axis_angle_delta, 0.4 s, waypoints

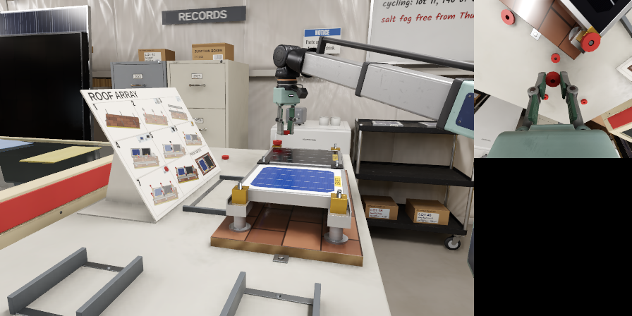R 493 678 1011, 0 0 -100, -74 67 0, 25. Base. Camera -542 378 1157, 89 41 -22, 42 -91 0

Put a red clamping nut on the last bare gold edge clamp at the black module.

position: -2.1 -5.7 0.4; rotation: 0.00 0.00 1.00 55.5; gripper: 1.6
